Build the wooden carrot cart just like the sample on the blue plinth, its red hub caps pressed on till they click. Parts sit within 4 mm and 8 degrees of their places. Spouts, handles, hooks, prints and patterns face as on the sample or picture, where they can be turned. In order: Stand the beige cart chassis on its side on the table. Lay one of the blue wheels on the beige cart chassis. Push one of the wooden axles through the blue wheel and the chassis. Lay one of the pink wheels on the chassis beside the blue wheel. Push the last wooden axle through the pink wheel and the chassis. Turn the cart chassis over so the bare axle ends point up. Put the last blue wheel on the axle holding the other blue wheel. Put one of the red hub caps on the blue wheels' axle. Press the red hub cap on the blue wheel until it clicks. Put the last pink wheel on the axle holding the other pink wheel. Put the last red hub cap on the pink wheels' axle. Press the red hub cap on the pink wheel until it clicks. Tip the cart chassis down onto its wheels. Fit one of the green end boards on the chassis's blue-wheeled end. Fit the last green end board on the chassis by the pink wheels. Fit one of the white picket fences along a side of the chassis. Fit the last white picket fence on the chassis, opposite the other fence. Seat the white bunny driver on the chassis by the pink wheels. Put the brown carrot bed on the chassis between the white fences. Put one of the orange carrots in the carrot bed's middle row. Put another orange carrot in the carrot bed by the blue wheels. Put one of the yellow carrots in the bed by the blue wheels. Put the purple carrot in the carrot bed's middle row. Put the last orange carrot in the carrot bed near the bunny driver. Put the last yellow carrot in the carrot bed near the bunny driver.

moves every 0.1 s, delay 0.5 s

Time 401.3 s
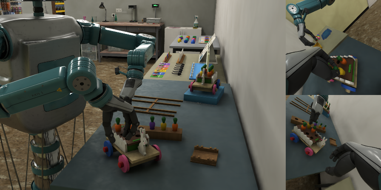C519 R484588426500600500581500558029t515525624i524569625m506569625e398558410 L486601494501600497522503597005t515468624i516441625m507455562e503549589

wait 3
Lt501495499i501505499
Lt500501500i500501500
Li500499500
Lt500502500i500499500
Lt500502500i500498500
Lt500502500i499497500
Lt500504500i499494500m500501504
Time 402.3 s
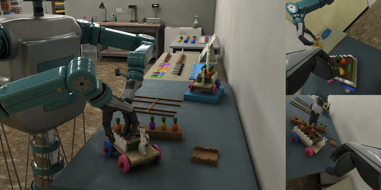C519 R484588426500600500581500558029t515525624i524569625m506569625e398558410 L486602494501600497522503597006t515469624i516440626m507455562e503550589

Lt500502500
Li500496500m499501508
Lm499500504
hold
Lm500500502
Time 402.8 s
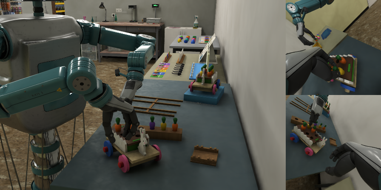C519 R484588426500600500581500558029t515525624i524569625m506569625e398558410 L486602494501600497522503597010t515472624i515438626m507455562e503550589

hold
Lm500500502
L500497500m500500502
L500491500m500500502
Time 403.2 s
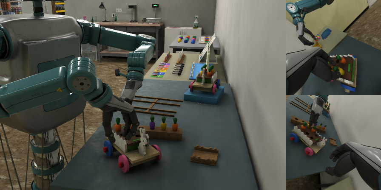C519 R484588426500600500581500558029t515525624i524569625m506569625e398558410 L486602494501600497522503597014t515473624i515432626m506456569e503550589

L500483500m500500502
L501475501500501500500m500500502
L507478509501506500500
L519490521501515500500
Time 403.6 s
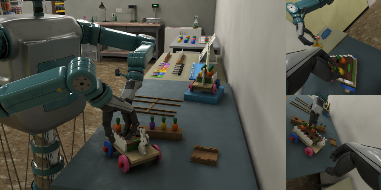C519 R484588426500600500581500558029t515525624i524569625m506569625e398558410 L486601494501600497522503597014t515473624i515432626m506457572e503549589

L527500530501522500500
L530502533501525500500
L529503532501525500500
L528506532501525500500
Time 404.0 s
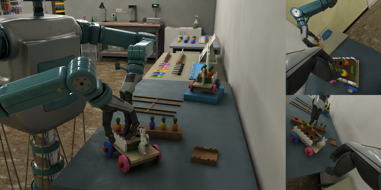C519 R484588426500600500581500558029t515525624i524569625m506569625e398558410 L486594494501600497524503597014t515473624i515432626m506457574e503547590

L527516530501523500500e499503501
L524526527501521499500
L518528521501516499500
L511522513501510500500
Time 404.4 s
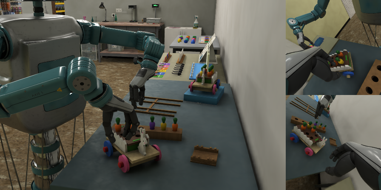C519 R484588426500600500581500558029t515525624i524569625m506569625e398558410 L498593509500600498556501583014t515473624i515432626m506457574e502546597

L506512505
L502505502
L500501500500500499500
hold
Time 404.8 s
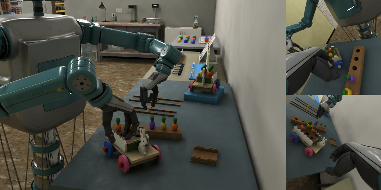C519 R484588426500600500581500558029t515525624i524569625m506569625e398558410 L507601519500600499576501565014t515473624i515432626m506457574e502548598

L500500500
hold
hold
hold
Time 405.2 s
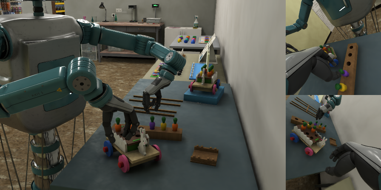C519 R484588426500600500581500558029t515525624i524569625m506569625e398558410 L509605522500600500580501560014t515473624i515432626m506457574e501550597

L500507500
L500514500
L500518500
L500518500
L500514500
L500508500
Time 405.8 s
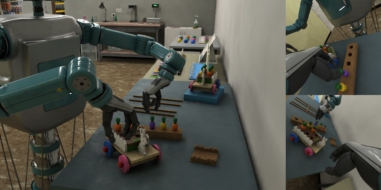C519 R484588426500600500581500558029t515525624i524569625m506569625e398558410 L510606522500600500580500560014t515473624i515432626m506457574e501550597

hold
hold
L500500500t500498500i500504499
Lt500496500i500506499
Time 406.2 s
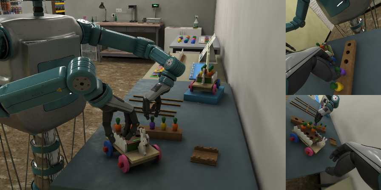C519 R484588426500600500581500558029t515525624i524569625m506569625e398558410 L510613522500600500580500560014t515473624i515432626m506457574e501553596

Lt500496500i500505500
Lt500496500i500504500
Lt500497500i500504500
Lt500497500i500505500
Lt500499500i500501500
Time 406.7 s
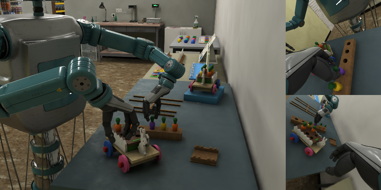C519 R484588426500600500581500558029t515525624i524569625m506569625e398558410 L510614522500600500580500560012t515472624i515434625m506457574e501554596

Lt501495498i501504498m500500499
Lt501491497i501508497m500500497
Lt501490497i501509497
Lm500500497
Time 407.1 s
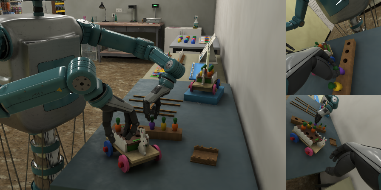C519 R484588426500600500581500558029t515525624i524569625m506569625e398558410 L510614522500600500580500560006t515469624i515439626m506457574e501554596

Lm500500497
Lm500500497
Lm500500497
hold
